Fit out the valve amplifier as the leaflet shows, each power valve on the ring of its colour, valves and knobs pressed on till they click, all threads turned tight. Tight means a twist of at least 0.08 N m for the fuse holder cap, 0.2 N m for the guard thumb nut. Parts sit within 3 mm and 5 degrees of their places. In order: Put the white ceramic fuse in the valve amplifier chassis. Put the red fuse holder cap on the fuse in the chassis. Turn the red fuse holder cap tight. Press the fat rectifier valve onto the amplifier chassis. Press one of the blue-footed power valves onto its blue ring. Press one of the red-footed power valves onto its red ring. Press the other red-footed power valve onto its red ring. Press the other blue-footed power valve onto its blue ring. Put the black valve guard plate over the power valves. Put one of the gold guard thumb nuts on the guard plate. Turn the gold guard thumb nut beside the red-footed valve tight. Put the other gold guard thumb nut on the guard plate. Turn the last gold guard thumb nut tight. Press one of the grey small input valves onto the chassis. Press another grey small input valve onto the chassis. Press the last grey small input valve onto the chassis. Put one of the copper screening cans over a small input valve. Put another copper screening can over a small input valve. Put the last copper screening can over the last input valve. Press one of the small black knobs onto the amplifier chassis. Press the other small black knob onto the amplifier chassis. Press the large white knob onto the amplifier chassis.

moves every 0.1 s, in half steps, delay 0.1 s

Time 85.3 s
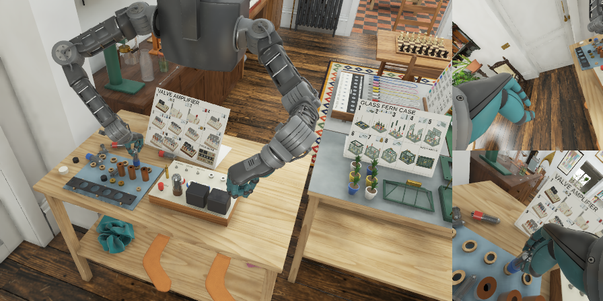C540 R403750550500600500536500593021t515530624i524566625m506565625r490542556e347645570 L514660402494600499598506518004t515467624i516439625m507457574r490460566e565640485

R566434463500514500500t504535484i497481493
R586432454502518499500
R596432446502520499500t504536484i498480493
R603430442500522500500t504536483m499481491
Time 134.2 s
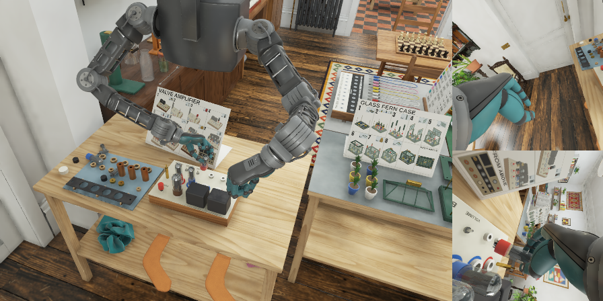C540 R488731517554548431580497560023t515528624i523566625m507565625r490543556e366671568 L514660402494600499598506518004t515467624i516439625m507457574r490460566e565640485

R556492449464526482500e592594597
R549512457469522486500e617592619
R535532468476516491500e624572612
R520548483485510495500e605546584
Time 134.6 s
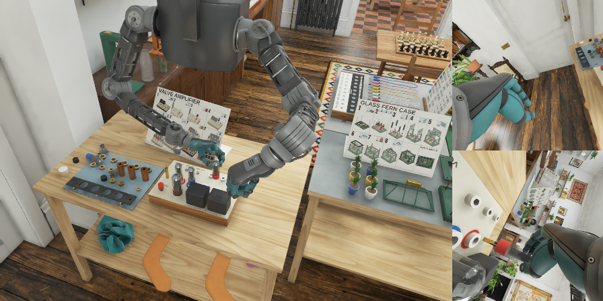C540 R498729506545523414589500546023t515528624i523566625m507565625r490543556e383689585 L514660402494600499598506518004t515467624i516439625m507457574r490460566e565640485

R510550494494506497500e574526551
R504542500
R504526502
R501512502
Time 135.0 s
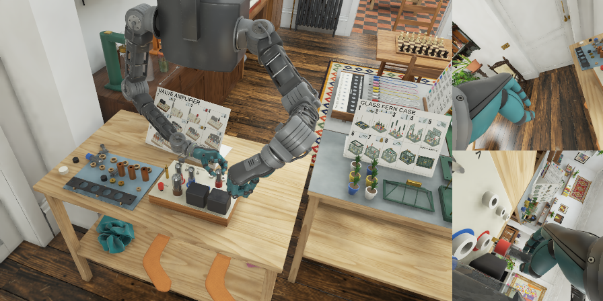C540 R500738504542518411590500543023t515528624i523566625m507565625r490543556e400695597 L514660402494600499598506518004t515467624i516439625m507457574r490460566e565640485

hold
hold
R499500498
R495502496499500503500
R493506492
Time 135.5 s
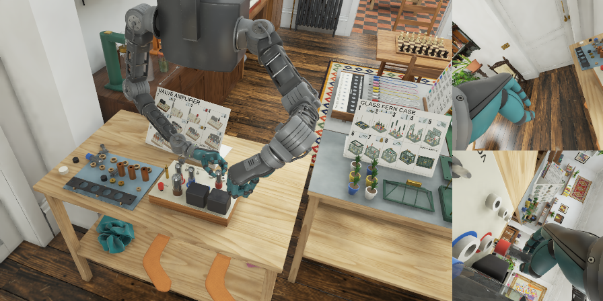C540 R500739504542518411590500543023t515528624i523566625m507565625r490543556e401696598 L514660402494600499598506518004t515467624i516439625m507457574r490460566e565640485

R494506494t506537483i498481493
R498506497501500502500
R499508498
R499510498
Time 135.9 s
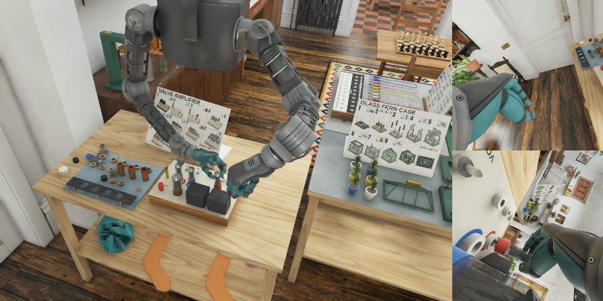C540 R499740503542519411590502543023t517528624i524566625m507565625r490543556e401696597 L514660402494600499598506518004t515467624i516439625m507457574r490460566e565640485

R500510500
R500510500
R500510500
R500512500
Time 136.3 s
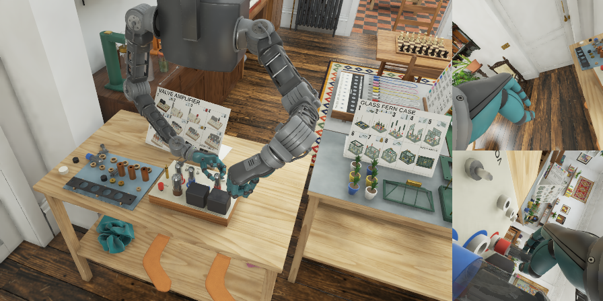C540 R498742502542519411590502543023t517528624i524566625m507565625r490543556e402696597 L514660402494600499598506518004t515467624i516439625m507457574r490460566e565640485

R500510500
R498512501
R498498501
hold
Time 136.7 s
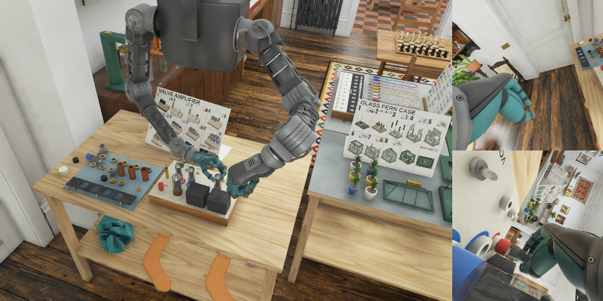C540 R499743502542519411590501543023t516528624i524566625m507565625r490543556e404696597 L514660402494600499598506518004t515467624i516439625m507457574r490460566e565640485

R498500501
hold
hold
hold
hold
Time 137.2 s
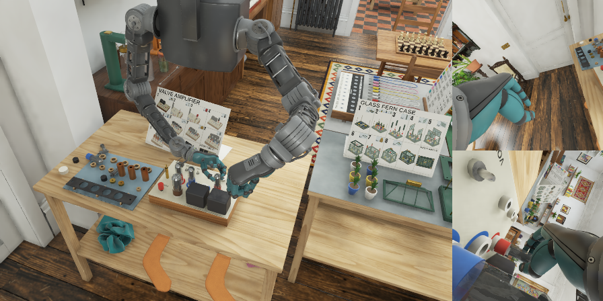C540 R499743502542519411590502543023t517528624i524566625m507565625r490543556e403696597 L514660402494600499598506518004t515467624i516439625m507457574r490460566e565640485

R498502501497500499500
R498504501
R498508501
R497512502
R498514504
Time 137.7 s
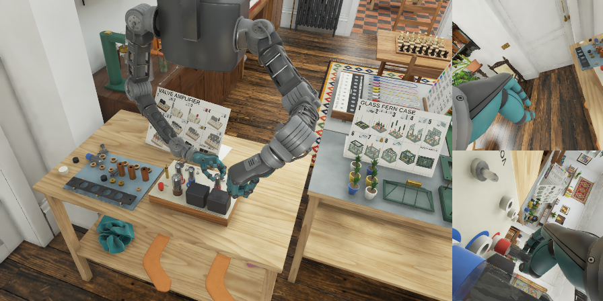C540 R499743502542518411590502543023t516528624i524566625m507565625r490543556e404696598 L514660402494600499598506518004t515467624i516439625m507457574r490460566e565640485

R496518505
R494520506
R492524507
R491526505t505538483
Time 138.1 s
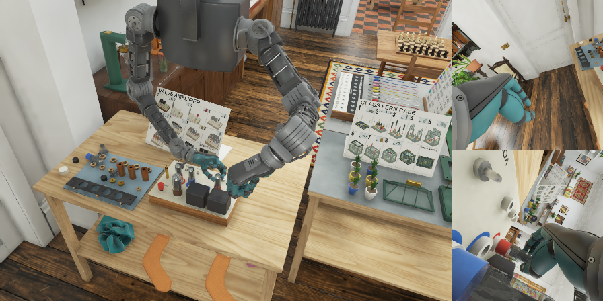C540 R499743503542517411590501543023t514528624i524565625m507565625r490543556e405696598 L514660402494600499598506518004t515467624i516439625m507457574r490460566e565640485

R490526503
hold
R492522507502500503500
hold
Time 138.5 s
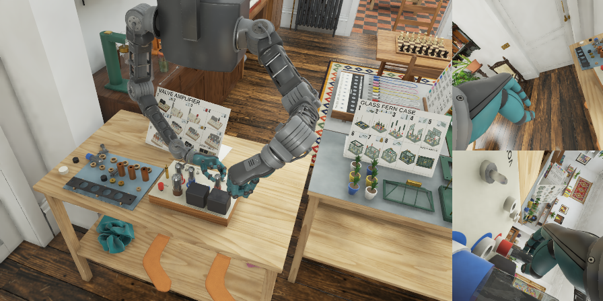C540 R499744502542516411590501543023t511528624i523565625m507565625r490543556e406697599 L514660402494600499598506518004t515467624i516439625m507457574r490460566e565640485

hold
R499500503500500500500
hold
hold
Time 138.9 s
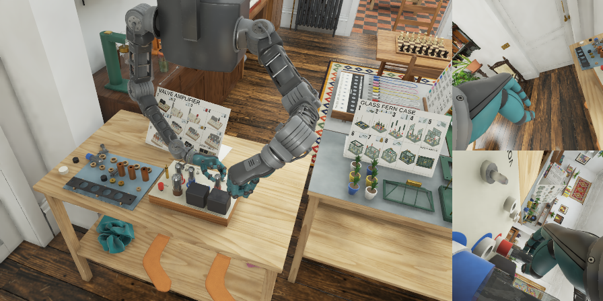C540 R499744502542516411590500543023t512528624i524566625m507566625r490543556e406697599 L514660402494600499598506518004t515467624i516439625m507457574r490460566e565640485

hold
R500500500500500500500
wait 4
R500500500500500500500
hold
hold
hold
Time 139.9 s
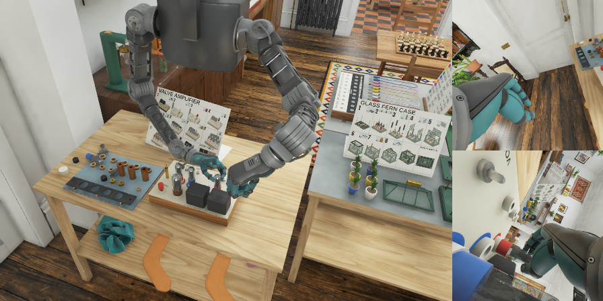C540 R499744502542516411591499543023t513527624i524566625m507566625r490543556e406697599 L514660402494600499598506518004t515467624i516439625m507457574r490460566e565640485

Rt503524492i498488497m498488495
Rt500504499i500498499m500498499
Rt500498500i500502500m500502500
Rt500497500i500504500m501503500
Rt501492500i500508500m500507500r500499502
Rt502493500i500507500r500499505
Rt502496500i500502500m499504500r500498506
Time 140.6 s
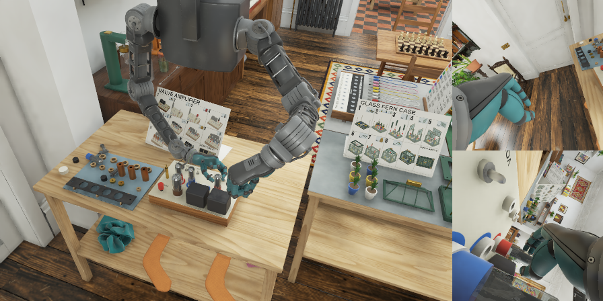C540 R499744502542516411590500543036t513521624i524572625m508572625r490542557e406697599 L514660402494600499598506518004t515467624i516439625m507457574r490460566e565640485

Rt501500500r500499506
Rm499500500r500499505
hold
hold
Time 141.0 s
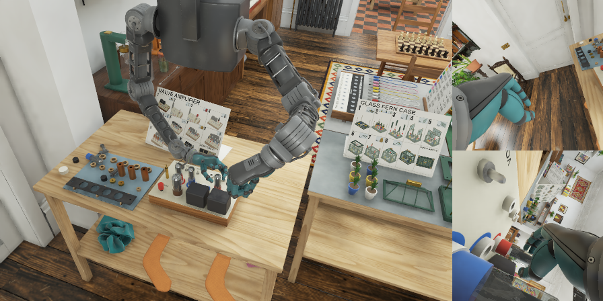C540 R499744502542516411590500543039t514520624i524573625m506574626r490540565e406697599 L514660402494600499598506518004t515467624i516439625m507457574r490460566e565640485

R495504503499500503500r500500501
R490504506499502505500
R490482506
R495452503
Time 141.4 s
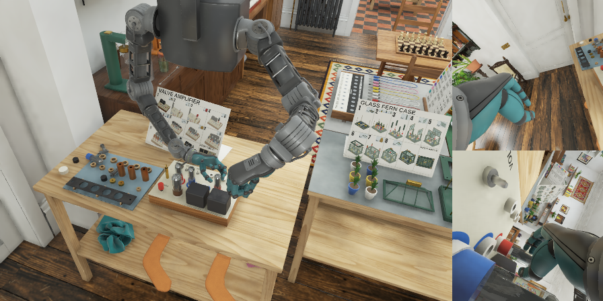C540 R497744503541517410591502542039t514520624i524573625m506574626r490540566e405696599 L514660402494600499598506518004t515467624i516439625m507457574r490460566e565640485

R494426497501502502500
R488416495502506503500
R481430495506510503500
R474450495508512502500
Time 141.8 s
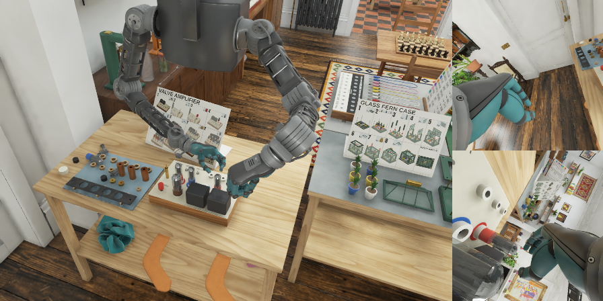C540 R496729503538519409592503539039t514520624i524573625m506574626r490540566e392693595 L514660402494600499598506518004t515467624i516439625m507457574r490460566e565640485

R466464494508514502500e411434392
R459468494511518503500e428434410
R434474490522530506500e438436442
R405480489532542507500
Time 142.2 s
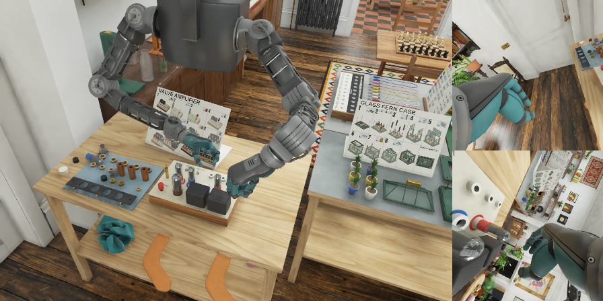C540 R487722502526527407596502528038t514520624i524573625m506574626r490540566e374681575 L514660402494600499598506518004t515467624i516439625m507457574r490460566e565640485

R384486485536548506500
R380488482539552503500
R381488480538552498500
R381486480538552494500e454452513
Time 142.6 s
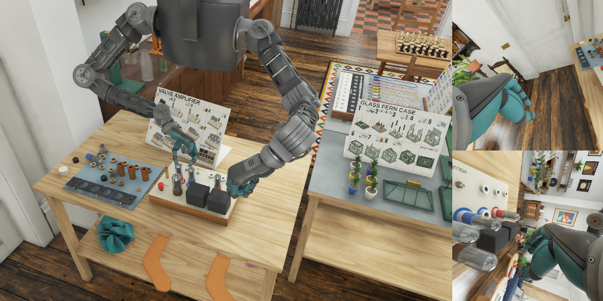C540 R462720499493551415600502493038t514520624i524573625m506574626r490540566e362669571 L514660402494600499598506518004t515467624i516439625m507457574r490460566e565640485

R377486477539554491500
R377486477537554488500
R377488477535552484500
R376490478533552481500
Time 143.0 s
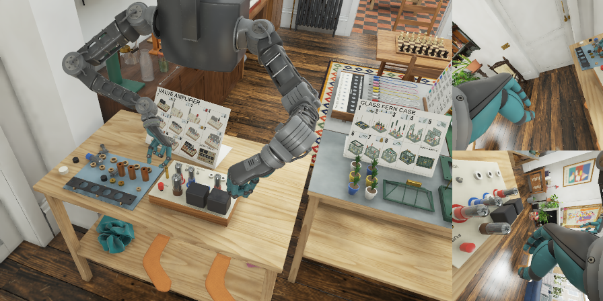C540 R436718495470573439590501457038t514520624i524573625m506574626r490540566e352659575 L514660402494600499598506518004t515467624i516439625m507457574r490460566e565640485

R372488476531552477500e462444527
R370488477530552475500
R370488477528552472500
R371490479525552467500
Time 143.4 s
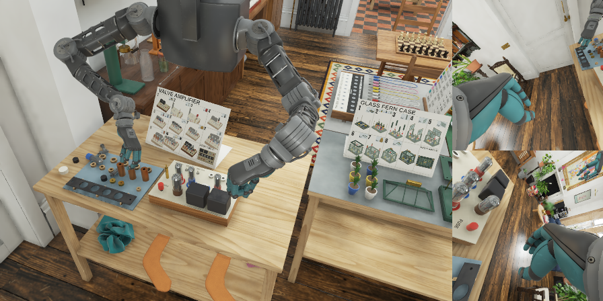C540 R409716492467589470569501428038t514520624i524573625m506574626r490540566e344648581 L514660402494600499598506518004t515467624i516439625m507457574r490460566e565640485

R368490478522552466500
R371490479517552467500
R385490482513546467500
R402494488509538472500
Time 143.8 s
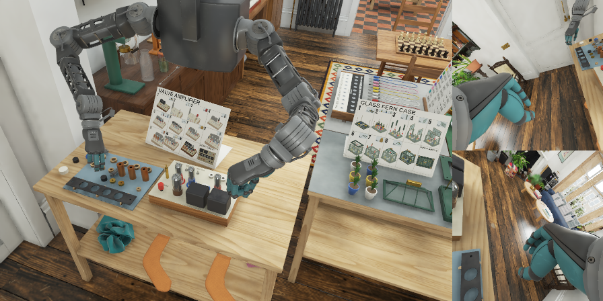C540 R383715488484598494538500407038t514520624i524573625m506574626r490540566e340639588 L514660402494600499598506518004t515467624i516439625m507457574r490460566e565640485

R427496490504528479500
R452498494504518486500
R477498497
hold
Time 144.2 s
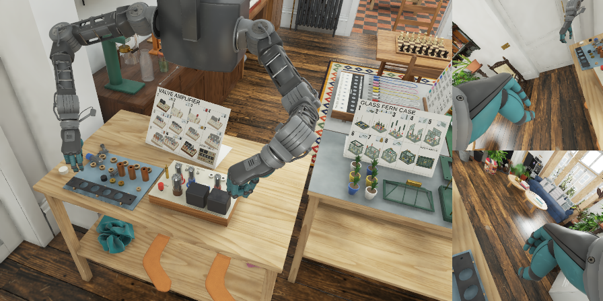C540 R369714486497600499521500402038t514520624i524573625m506574626r490540566e339636592 L514660402494600499598506518004t515467624i516439625m507457574r490460566e565640485

R500500500500502500500
hold
hold
R497506506499494498500t501498501i500504501m500503500
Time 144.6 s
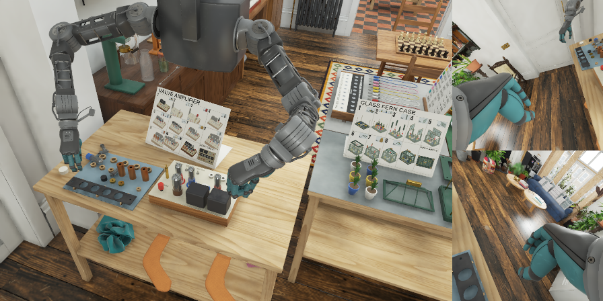C540 R369714486497600499520500402038t514520624i524573625m506574626r490540566e339636592 L514660402494600499598506518004t515467624i516439625m507457574r490460566e565640485

R492512514500486496500
R487520526502474492500t500498500
R488526535506462490500
R488530542507454489500
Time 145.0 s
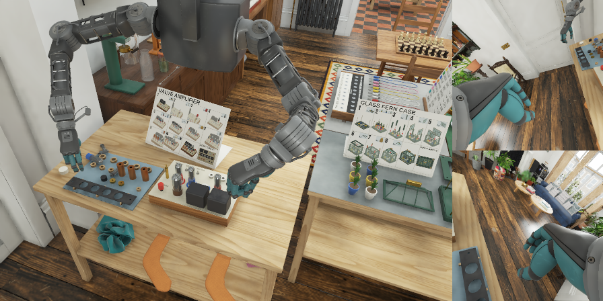C540 R368717490502600500533500406044t515518625i524576626m506577626r490540566e339635593 L514660402494600499598506518004t515467624i516439625m507457574r490460566e565640485

R490534546509450488500
R491536547511446487500e505514488
R494538552513440487500
R492538553516438488500
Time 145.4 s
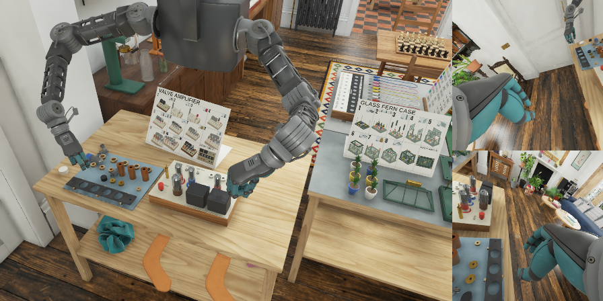C540 R366724500508599510565502424044t515517624i524577626m506577626r490540566e339637593 L514660402494600499598506518004t515467624i516439625m507457574r490460566e565640485

R493542555517438490500
R492542553519438493500
R490542554520436495500
R492542553521436499500
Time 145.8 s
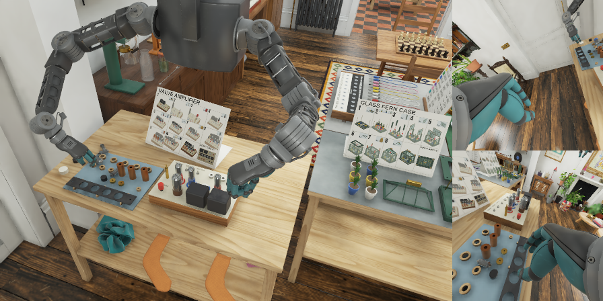C540 R364733513507596526592504460044t515517624i524577626m506577626r490540566e342643586 L514660402494600499598506518004t515467624i516439625m507457574r490460566e565640485

R493542555520438502500e519518449
R494542557521438504500
R492542558522438506500
R495544559521438508500
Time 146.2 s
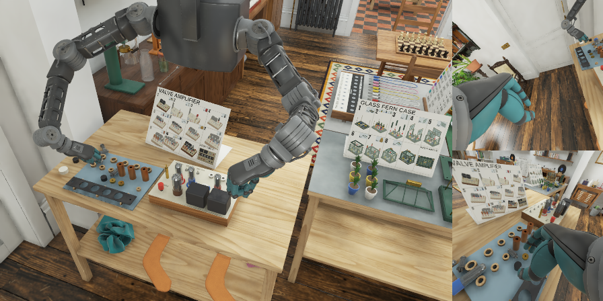C540 R362741525492592539600507505044t515517624i524577626m506577626r490540566e346647576 L514660402494600499598506518004t515467624i516439625m507457574r490460566e565640485

R495544559519438509500
R495544559517438513500
R496544560515438514500e515514477
R498542559516438516500
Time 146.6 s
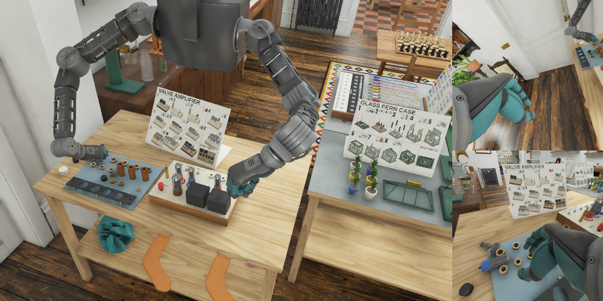C540 R360750537467585541587510549044t515517624i524577626m506577626r490540566e350652570 L514660402494600499598506518004t515467624i516439625m507457574r490460566e565640485

R496542560515438517500
R497540558512442516500
R497536553508450514500
R497526539504462511500
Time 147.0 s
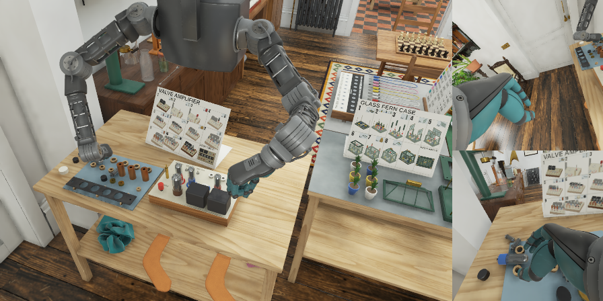C540 R358759549442576529557512581044t515517624i524577626m506577626r490540566e353655568 L514660402494600499598506518004t515467624i516439625m507457574r490460566e565640485

R497518527503474510500
R499510517501486506500
R500504507501494502500
R500500500
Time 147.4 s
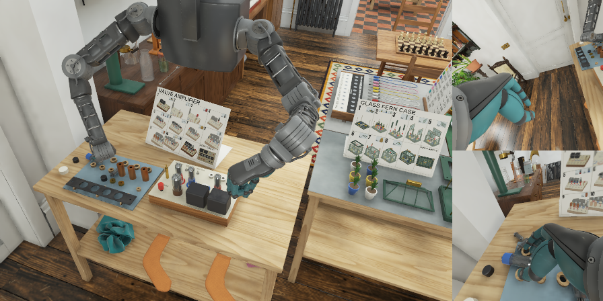C540 R357762554434572520542514590044t515517624i524577626m506577626r490540566e354657568 L514660402494600499598506518004t515467624i516439625m507457574r490460566e565640485

hold
hold
R501502502
R500506504
R502514508
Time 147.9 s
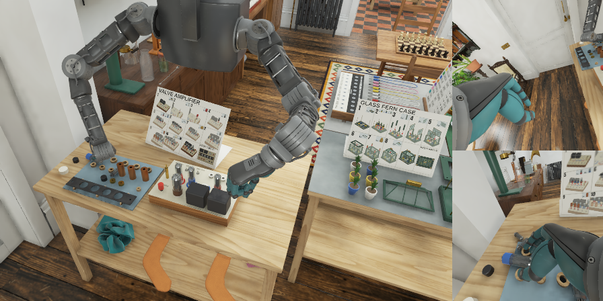C540 R357762554434572520542513590044t515517624i524577626m506577626r490540566e354658568 L514660402494600499598506518004t515467624i516439625m507457574r490460566e565640485

R503522510
R503528510
R504530507
R502524503
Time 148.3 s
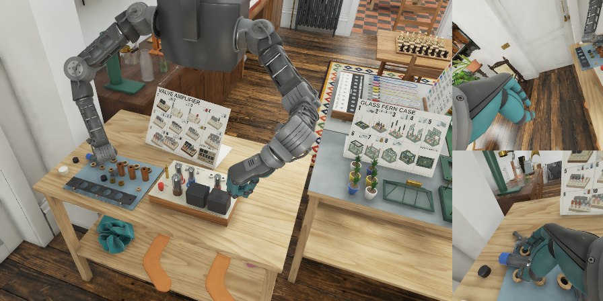C540 R358766556434572520542513590044t515517624i524577626m506577626r490540566e356660568 L514660402494600499598506518004t515467624i516439625m507457574r490460566e565640485

R500518500
R500510500
hold
R500500500
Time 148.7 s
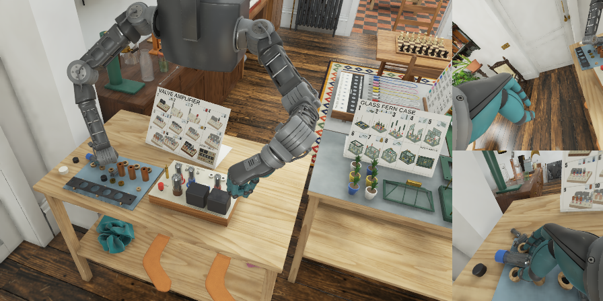C540 R358770556434572520542513590044t515517624i524577626m506577626r490540566e358663567 L514660402494600499598506518004t515467624i516439625m507457574r490460566e565640485

hold
Rt500502500i500497500m500498500
Rt500505500i500493500m500494500
Rt500505500i500493500
Rt500505500i500493500m500494500
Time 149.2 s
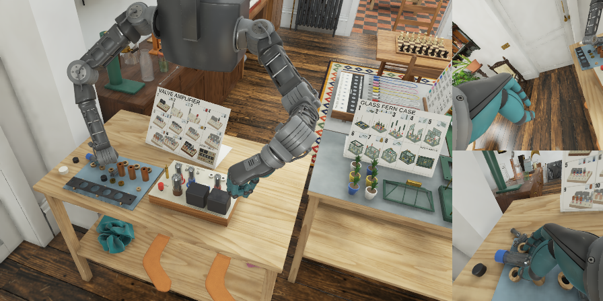C540 R358770556434572520542513590037t515520624i524572626m506573626r490540566e358663567 L514660402494600499598506518004t515467624i516439625m507457574r490460566e565640485

Rt500504500i500493500m500494500
Rt500504500i500493500m500494500
Rt500504500i499493499m500494499
Rt500504500i499492499m500494499
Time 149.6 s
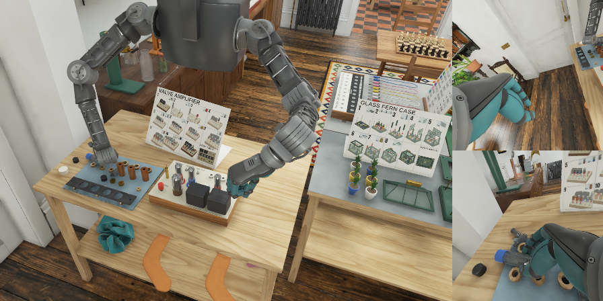C540 R358770556434572520542513590025t515525624i524563626m506566626r490540566e358663567 L514660402494600499598506518004t515467624i516439625m507457574r490460566e565640485

Rt501509498i499494498m500496498
Rt502525492i498489496m499491496r500500497
Rt504538484i497483493m499485493
Rt504539482i497482492m499483491r500500497
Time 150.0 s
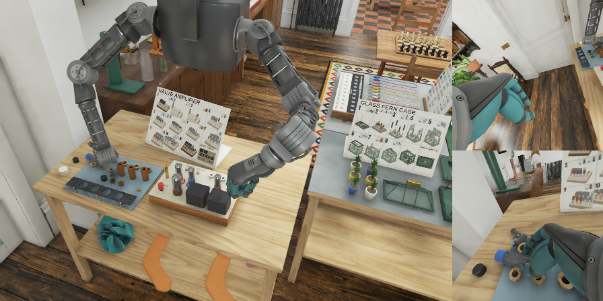C540 R358770556434572520542513590020t515527624i524560625m506563625r490540564e358663567 L514660402494600499598506518004t515467624i516439625m507457574r490460566e565640485

Rt504538483i496480492m500481491r500500497
Ri496480492m500480491
R500502500r500500497
Rr500501497
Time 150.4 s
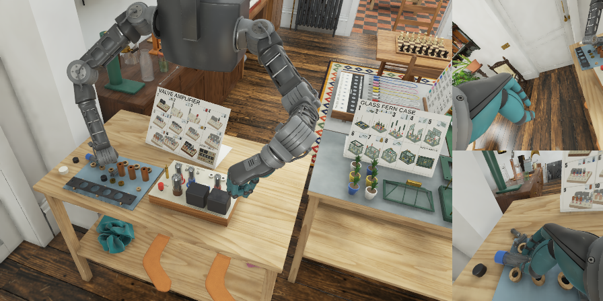C540 R358770556434572520542513590017t515528624i524559625m507563625r490540561e358662567 L514660402494600499598506518004t515467624i516439625m507457574r490460566e565640485

R500498500
R500492500t504538482i496482492r500501498
R497482499
R497474499t503533484i496483493m497475488r500501498
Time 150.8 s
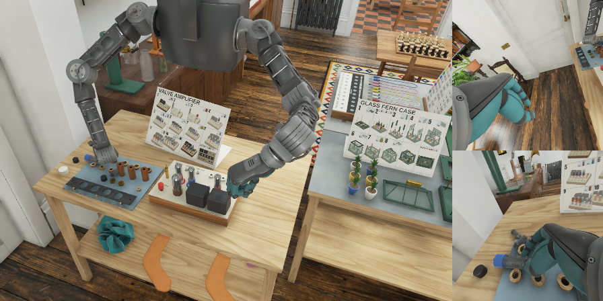C540 R358768556434572520542513590008t517536622i523553624m508563626r490541558e357662568 L514660402494600499598506518004t515467624i516439625m507457574r490460566e565640485

R498474501t502525487m497480490
R498476501t503521489i498484493m499493497r500501499e487482501
R500484500t504523488i499482492m500493497
Rt499494505i504500502m501505506r500498510
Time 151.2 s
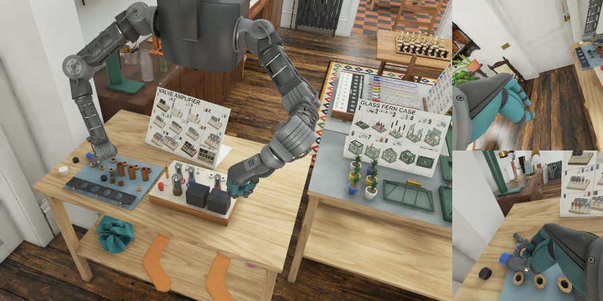C540 R358763556434572520541513590000t516545619i521552624m505548620r490543556e354658569 L514660402494600499598506518004t515467624i516439625m507457574r490460566e565640485

Rt499495505i502499501m501504505
Rt499497504i500499501m500501504
Rt499497501i500503500m500506501
R501496506t500484500i500519501m500518500
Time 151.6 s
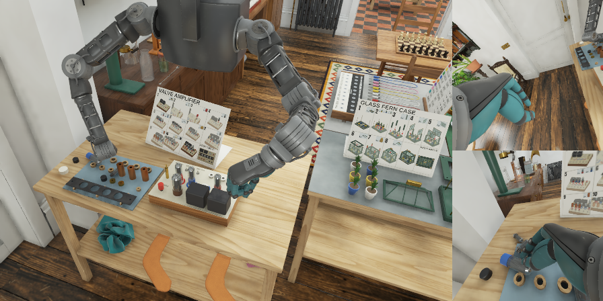C540 R358763556434572520542513590000t515540625i524552626m506551626r490540566e354657569 L514660402494600499598506518004t515467624i516439625m507457574r490460566e565640485

R502492511499500498500t500480500i500520501m500521500
R497484511497500495500i499516500
R492478507497502490500i499507499
R483476507494504482500
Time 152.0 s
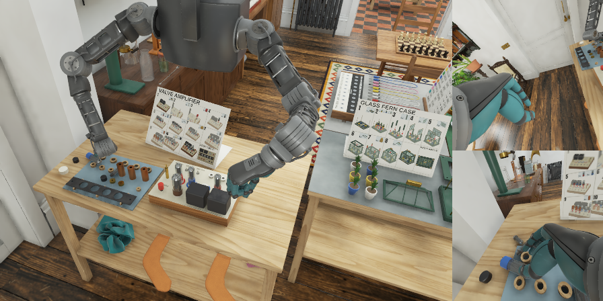C540 R358760558436574519542513590035t515522625i524572626m506572626r490540566e352656571 L514660402494600499598506518004t515467624i516439625m507457574r490460566e565640485

R474480511491504473500
R463490515489506462500
R456502517486508453500
R453510519481508448500
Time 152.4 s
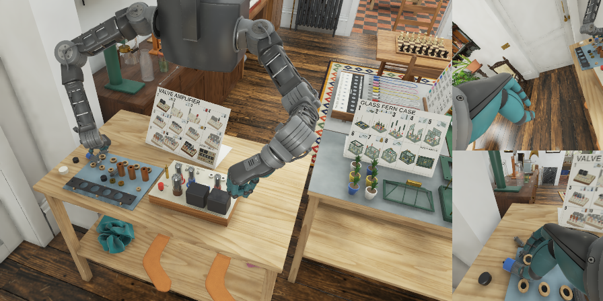C540 R353758560454588516548509587038t515520625i523574626m506573626r490540566e345649580 L514660402494600499598506518004t515467624i516439625m507457574r490460566e565640485

R449512521478508448500
R453512519479506452500
R460510514481506460500
R472508512484504470500
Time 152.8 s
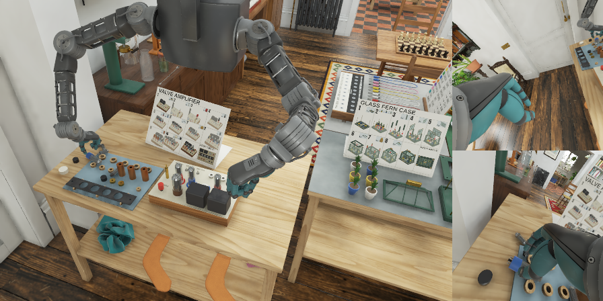C540 R344761563489599504555503584038t515520625i523574626m506573626r490540566e341643592 L514660402494600499598506518004t515467624i516439625m507457574r490460566e565640485

R482506508491502480500
R491504505494500490500
hold
R500500500500500500500
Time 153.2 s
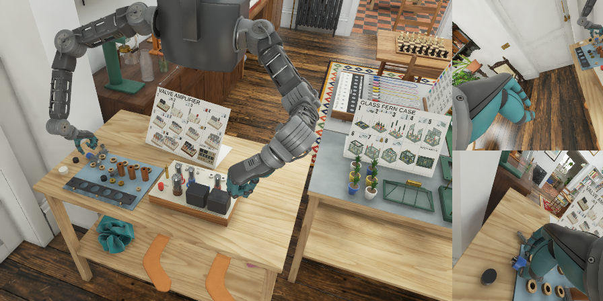C540 R341762565502600498556501583038t515520625i523574626m506573626r490540566e341643595 L514660402494600499598506518004t515467624i516439625m507457574r490460566e565640485

R500500500
hold
R500504500
R501510502502500499500
